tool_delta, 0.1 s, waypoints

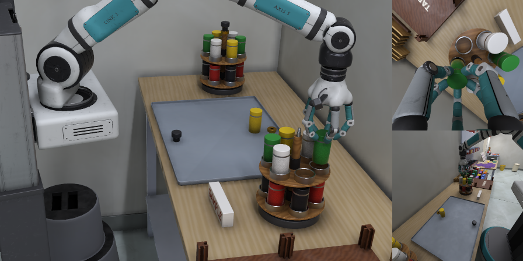R 336 625 1213, 0 100 -1, -12 1 99, 35, tips 0 -26 145, 24 -8 145, 15 20 145, -15 20 145, -25 -8 145. Base. Camera 873, 1 46 89, 100 -3 0

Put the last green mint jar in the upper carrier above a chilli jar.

R498500525500500500485t500512495i482508490m490485491r511485491l517506492 B500500500
